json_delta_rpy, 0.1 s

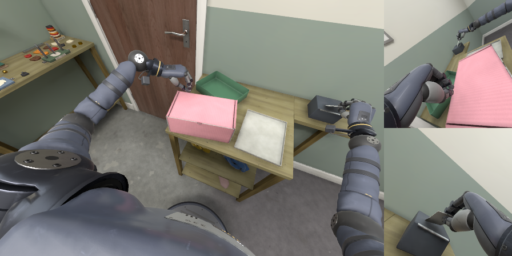R 786 -425 127, 82 -1 -57, 57 -1 82, 0, tips 17 44 123, 22 53 125, 5 54 125, -12 47 121, -28 50 109. L 575 245 176, 21 -37 -91, -45 79 -42, 0, tips 15 -43 124, 21 -54 126, 4 -50 126, -13 -51 122, -28 -53 110. Base. Camera 117 28 584, 53 23 -82, 39 -92 0

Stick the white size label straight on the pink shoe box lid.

{"right": {"position": {"x": 0.3, "y": -0.2, "z": 2.8}, "thumb": {"thumb_x": -1.4, "thumb_y": -0.5, "thumb_z": 0.8}}}
